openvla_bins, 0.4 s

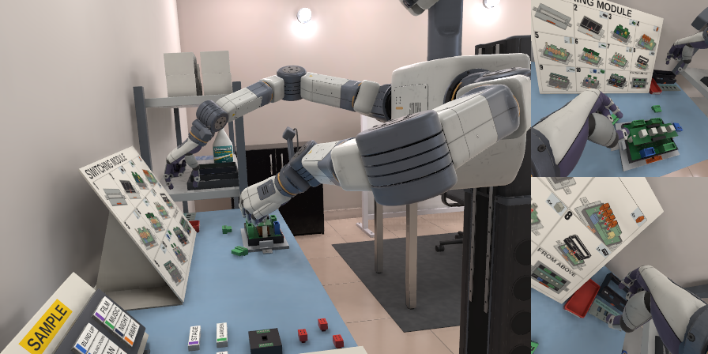R -245 21 1169, 4 93 35, -99 8 -9, 37, tips 15 11 124, 15 82 125, 6 44 74, -10 40 66, -22 39 60. L -19 82 936, -4 53 85, 97 -18 16, 11, tips 14 -29 125, 15 -65 125, 7 -44 74, -10 -41 66, -21 -40 59. Base. Camera 351, -6 -98 -18

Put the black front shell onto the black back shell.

74 152 175 140 126 129 98 128 128 128 128 128 128 128 128 128 128 128 128 128 128 128 128 128 128 128 128 128 28 128 128 128 128 128 128 128 128 128 128 128 128 128 128 128 128 128 128
